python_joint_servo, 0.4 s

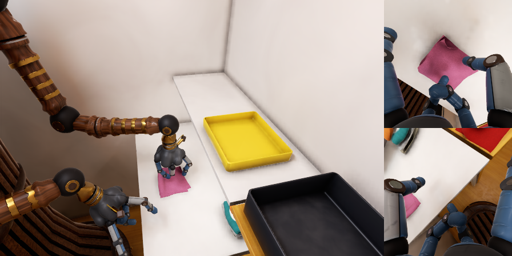R joints -16 -39 -6 125 -24 -59 -141, 368 -190 876, 53 -11 -84, -82 17 -54, 75, tips 0 -85 179, 153 0 150, 0 10 179, 26 0 114. L joints -35 10 9 87 -1 -97 -160, 557 -8 851, 0 -1 -100, 100 -10 0, 51, tips 0 61 179, 139 0 161, 0 -10 179, 26 0 113. Torso joints 578. Camera 395 -660 1615, 30 75 -59, 94 -35 3
right.servo_j([-0.281, -0.689, -0.105, 2.187, -0.419, -1.030, -2.463])
right.gripper.move(0.075)
right.move_thumb(0.000, -0.085, 0.179)
right.move_index(0.153, 0.000, 0.150)
right.move_middle(0.000, 0.010, 0.179)
right.move_ring(0.026, 0.000, 0.114)
left.servo_j([-0.605, 0.183, 0.152, 1.518, -0.021, -1.697, -2.787])
left.gripper.move(0.051)
left.move_thumb(0.000, 0.061, 0.179)
left.move_index(0.139, 0.000, 0.161)
left.move_middle(0.000, -0.010, 0.179)
left.move_ring(0.026, 0.000, 0.113)
torso.move(0.578)

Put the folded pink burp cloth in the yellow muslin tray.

right.move_middle(0.000, 0.009, 0.178)
right.move_ring(0.025, 0.000, 0.114)
left.servo_j([-0.604, 0.183, 0.152, 1.516, -0.021, -1.695, -2.787])
left.gripper.move(0.043)
left.move_thumb(0.000, 0.052, 0.179)
left.move_index(0.140, 0.000, 0.160)
left.move_ring(0.025, 0.000, 0.113)
